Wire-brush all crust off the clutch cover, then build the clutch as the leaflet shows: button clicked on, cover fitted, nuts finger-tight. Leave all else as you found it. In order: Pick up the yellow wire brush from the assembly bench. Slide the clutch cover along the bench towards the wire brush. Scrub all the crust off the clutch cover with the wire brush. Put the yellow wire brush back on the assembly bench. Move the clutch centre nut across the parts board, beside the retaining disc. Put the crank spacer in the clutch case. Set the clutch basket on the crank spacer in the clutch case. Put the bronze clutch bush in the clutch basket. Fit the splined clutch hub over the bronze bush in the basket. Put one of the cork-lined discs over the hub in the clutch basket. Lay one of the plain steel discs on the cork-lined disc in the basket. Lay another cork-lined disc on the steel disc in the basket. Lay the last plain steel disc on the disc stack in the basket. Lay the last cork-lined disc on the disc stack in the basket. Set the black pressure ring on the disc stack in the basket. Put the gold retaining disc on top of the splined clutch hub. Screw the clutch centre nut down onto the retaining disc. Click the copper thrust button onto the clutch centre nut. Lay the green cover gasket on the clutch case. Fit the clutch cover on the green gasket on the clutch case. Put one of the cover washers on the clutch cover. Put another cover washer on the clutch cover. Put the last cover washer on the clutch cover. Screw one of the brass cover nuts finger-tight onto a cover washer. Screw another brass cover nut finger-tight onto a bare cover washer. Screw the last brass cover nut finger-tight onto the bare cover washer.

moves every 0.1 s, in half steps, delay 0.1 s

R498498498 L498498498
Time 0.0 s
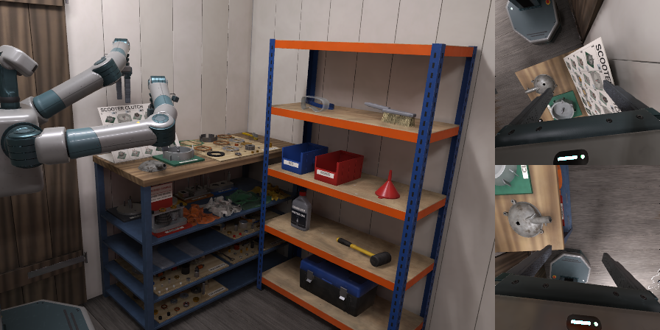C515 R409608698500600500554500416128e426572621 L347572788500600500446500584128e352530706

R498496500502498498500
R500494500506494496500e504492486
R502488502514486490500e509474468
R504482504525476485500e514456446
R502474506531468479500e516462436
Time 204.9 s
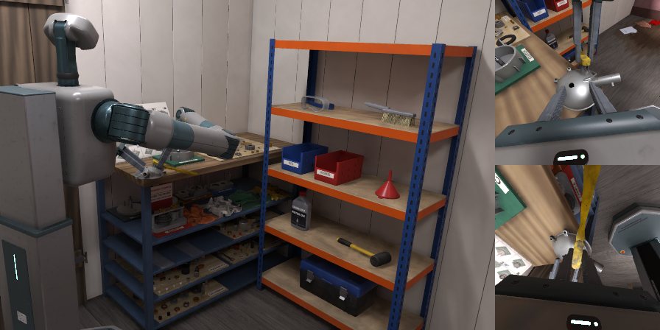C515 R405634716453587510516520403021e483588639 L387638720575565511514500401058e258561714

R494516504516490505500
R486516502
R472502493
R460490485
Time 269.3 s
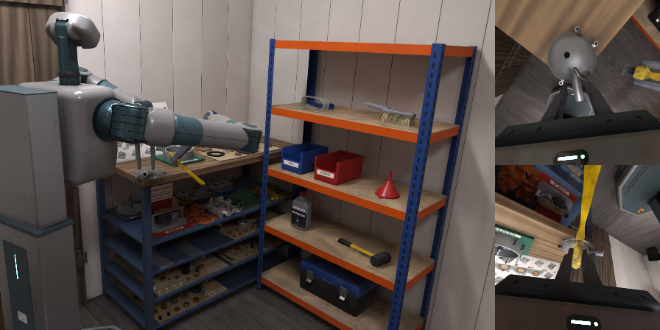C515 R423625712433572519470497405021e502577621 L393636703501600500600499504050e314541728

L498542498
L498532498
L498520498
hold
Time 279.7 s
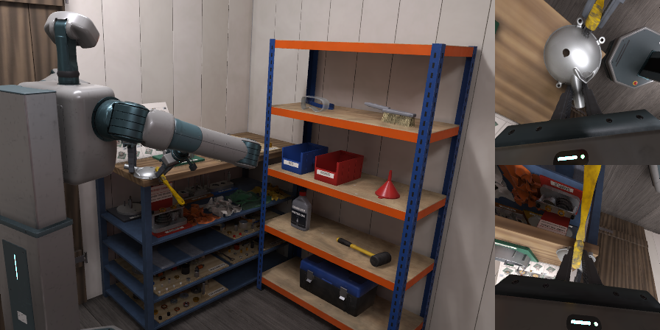C515 R407643709445567550439508421021e503589615 L373644722499600500498500400026e295544727

R500492496
R508482490
R527464483498494500500 L504498490500496498500
R543450479496488500500 L503498484500484498500
R552442492494478498500e518458491 L503498476500468500500e508498500
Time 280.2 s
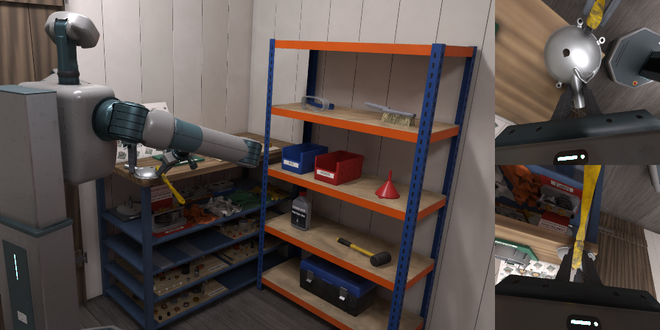C515 R408640708444567549440508421021e504587613 L373644722500600500498500400026e295544727

R552444508492466498500e504474508 L503498468500454500500e512498502
R549444520490458500500 L507498464500444500500e516498503
R545448523490458502500 L509498462500440498500e516502503
R535458519492466502500 L513498462500438498500e522504503
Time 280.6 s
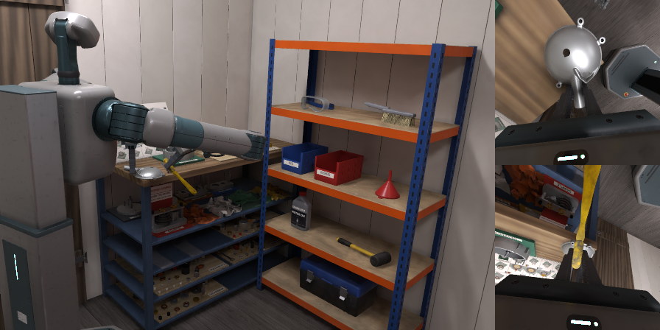C515 R418631709438570535455505411021e506580614 L374644717500600500524500403026e296544727

R522470511494476500500 L517498461500438500500e524506505
R512482502 L521498463500438500500e528506505
R504492498 L525498465500436500500e530506505
L527498469500436498500e532506503
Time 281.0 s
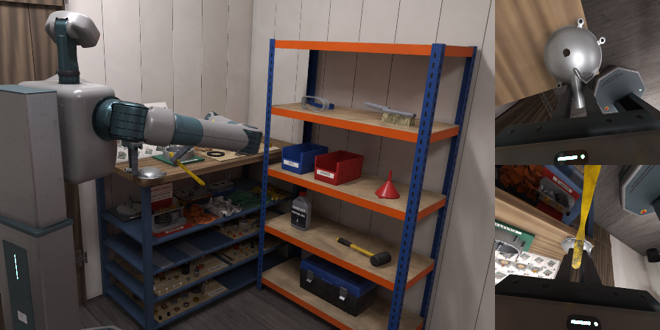C515 R423625712432571520471500404021e503577620 L377644710500600500560500420026e301544727

L531498471500436498500e536506503
R500498498 L533498477500438500500e538506503
L535498479500438500500e538506503
L537498483500438500500e540508501
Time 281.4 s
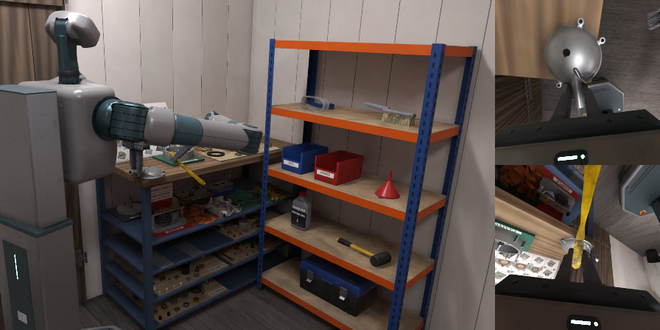C515 R423625712433571520471500404021e503577620 L383644706500600500587500450026e307545728

L536498487500436500500e538506501
L538498491500436500500e542506499
L538498493500438500500
L536498497502440500500
